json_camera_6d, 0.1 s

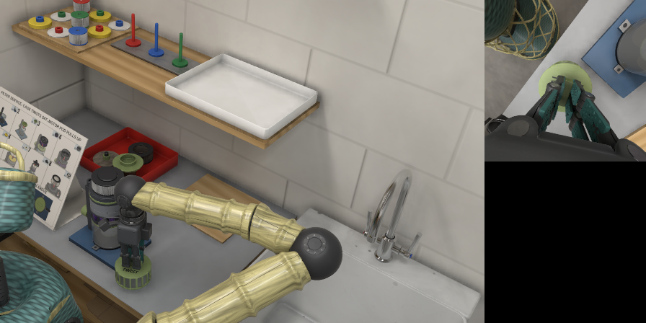R -295 264 1606, -9 81 58, 19 -55 81, 13. Base. Camera 1261, 10 -81 -58
{"arm": {"position": [-0.295, 0.264, 1.606], "rotation": [-0.978, -0.183, 0.101, 0.188, -0.555, 0.811], "gripper": 0.013}, "base": [0.000, 0.000, 0.000]}

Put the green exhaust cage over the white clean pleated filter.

{"arm": {"position": [-0.303, 0.224, 1.584], "rotation": [-0.969, -0.201, 0.141, 0.231, -0.548, 0.804], "gripper": 0.007}, "base": [0.000, 0.000, 0.000]}
